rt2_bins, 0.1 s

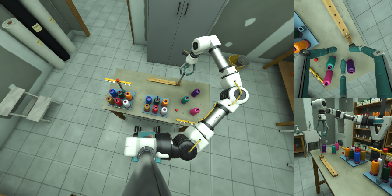R 618 -313 271, 0 1 -100, 32 -95 -1, 38, tips 0 -26 200, 23 12 199, -22 13 199. Base. Camera 77 -7 1033, 36 2 -93, 3 -100 -1

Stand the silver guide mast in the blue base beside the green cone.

0 132 125 127 128 128 129 198 128 128 128 128 128 128 128 128 128 128 128 128
